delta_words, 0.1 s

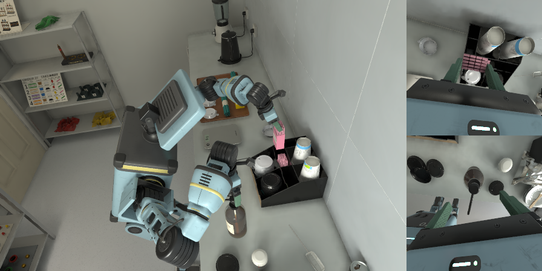R -29 857 579, 0 100 -1, 41 -1 -91, 110. L 209 862 913, 43 90 4, 9 0 -100, 53. Base. Camera 1165, -10 69 72, 99 15 0

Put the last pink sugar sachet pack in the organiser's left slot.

R right 0 L down 4 tipaway 0 close 2 B500500500
